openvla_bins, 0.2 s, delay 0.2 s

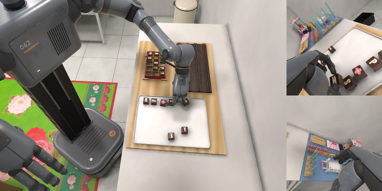R -224 138 439, 3 56 83, 82 45 -34, 96, tips 17 -13 122, 29 106 123, 6 107 125, -18 107 121. L 156 13 969, 5 55 83, 9 -83 54, 11, tips 17 -26 108, 25 -64 109, 6 -44 67, -13 -41 60. Camera 890, -3 -56 -83

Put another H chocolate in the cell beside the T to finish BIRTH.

128 128 128 128 128 128 255 128 128 128 128 128 128 128 128 128 128 128 128 112 101 147 131 163 180 0 128 128 128 128 128 128 128 128 128 128 128 128
